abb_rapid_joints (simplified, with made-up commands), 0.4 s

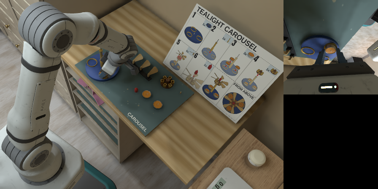R joints 6 22 119 32 52 49, 484 48 52, -10 43 -90, -98 -21 0, 37. Torso joints 432. Camera 3 -403 938, 46 25 -85, 56 -83 7
MoveAbsJ [6.2,22.4,119.0,32.0,52.3,48.5], v10, fine, tool0;
g_MoveTo 36.7;
Set_torso [432.0];

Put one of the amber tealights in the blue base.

MoveAbsJ [6.2,22.7,119.1,32.1,51.9,48.3], v10, fine, tool0;
g_MoveTo 33.1;
